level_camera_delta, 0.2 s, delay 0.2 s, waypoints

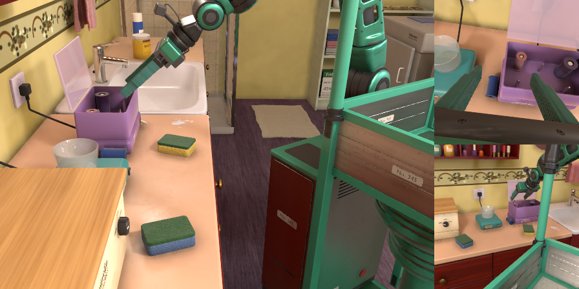R -220 332 1026, -74 67 -4, -5 1 100, 86. Camera 530, 1 43 90, 100 -2 0

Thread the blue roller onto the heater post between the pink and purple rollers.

R493507486492528492500
